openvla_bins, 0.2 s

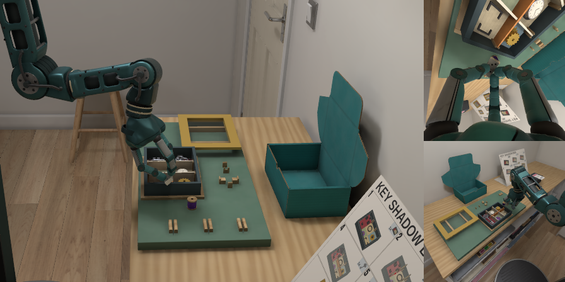R -103 72 1370, 47 83 30, 87 -48 -3, 8, tips 0 -19 153, 8 4 149, -8 4 149. Base. Camera 803, 5 -89 -45

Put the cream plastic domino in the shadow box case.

115 119 144 168 192 146 0 128 128 128 128 128 128 128 128 128 128 128 128
